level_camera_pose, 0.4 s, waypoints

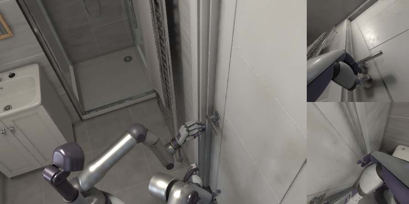R 60 969 428, 20 62 76, 58 55 -60, 106, tips 16 -12 136, 28 115 137, 6 116 138, -18 116 134. L 102 1281 855, 95 3 30, 3 98 -21, 14, tips 15 -36 136, 24 -64 138, 5 -69 138, -13 -62 134. Camera 2215, -10 77 64, 99 12 0
R515742357520562576558555440106t500500500i500500500m500500500r500500500 L525820464595503530503598479014t500500500i500500500m500500500r500500500

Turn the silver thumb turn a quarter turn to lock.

L509820455594520529482598489045t501515501i501483500m500487500r498480499
